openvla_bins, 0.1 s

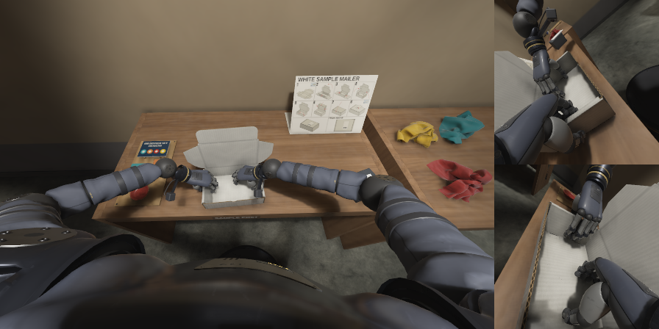R -10 98 774, 0 54 84, -93 -32 20, 66, tips 15 8 124, 21 89 125, 4 90 125, -12 92 121, -27 93 108. L -181 119 748, 1 53 85, -99 10 -5, 20, tips 15 -32 123, 21 -67 125, 4 -67 125, -12 -67 122, -28 -64 109. Base. Head 8 57. Camera 720, 0 -54 -84

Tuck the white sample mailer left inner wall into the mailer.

128 128 128 128 128 128 190 128 128 128 128 128 128 128 128 128 128 128 128 128 128 128 128 128 128 128 128 128 0 128 127 128 128 128 128 128 128 128 128 128 128 128 128 128 128 128 128 128 128
